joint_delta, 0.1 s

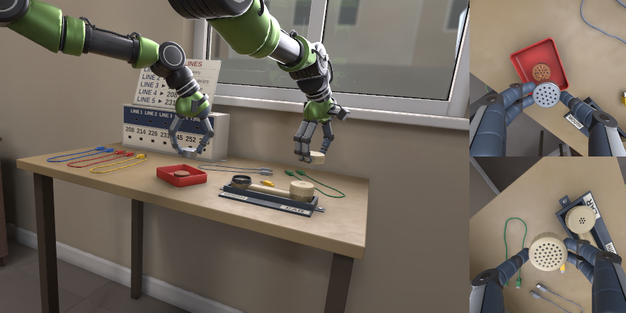R joints 9 12 72 -13 -45 -160, 595 -316 914, 0 0 -100, -92 39 0, 49, tips 0 -34 145, 12 32 146, -12 32 146. L joints -27 3 81 15 -46 155, 480 -8 897, 0 1 -100, 70 -72 -1, 36, tips 0 26 145, 12 -27 147, -12 -27 146. Torso joints 828. Base. Camera -194 -509 1066, 86 46 -21, 49 -87 8

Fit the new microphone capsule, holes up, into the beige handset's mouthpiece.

R500500500501500499485t500526493i500478493m500479495 L426579400552505422486t500489496i500510498m500511497 B500500500
